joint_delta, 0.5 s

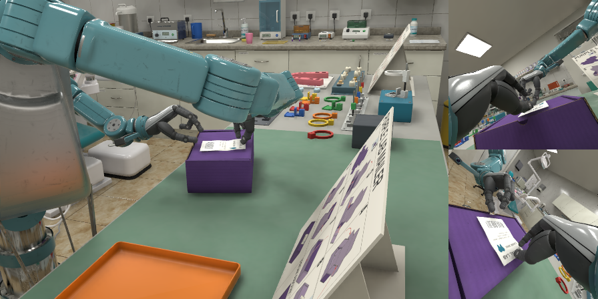R joints 68 41 -78 74 129 -49 -76, 529 -132 945, 6 34 -94, 16 92 35, 2, tips 15 34 124, 16 60 125, 6 44 74. L joints 48 30 -93 100 94 39 -31, 434 -65 961, 44 -78 -44, -49 20 -85, 6, tips 15 -32 125, 15 -62 125, 6 -43 74. Torso joints 361. Base. Camera -139 -961 1300, 56 76 -34, 79 -61 -5

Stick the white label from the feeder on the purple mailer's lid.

R494496501486500497487521t494479503i500501501m500500500 L471530480538548454451495t500490500i501509500m500500499 B500500500
